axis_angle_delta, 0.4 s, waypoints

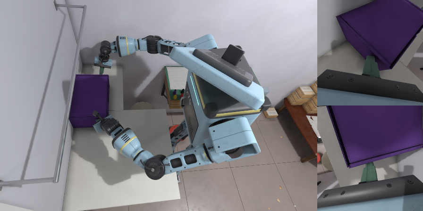R 577 -457 116, 24 19 -95, 97 -1 24, 0. L 575 -79 109, 41 -57 -71, -82 -58 -1, 0. Base. Camera 419 498 1139, -18 -54 -82, -98 12 13

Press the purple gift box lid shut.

right position: -0.9 0.3 0.0; rotation: 0.96 -0.01 0.26 0.5
left position: -1.0 -0.2 0.1; rotation: -0.91 -0.19 -0.37 0.4; gripper: 0.5
base: 0.0 0.0 0.0
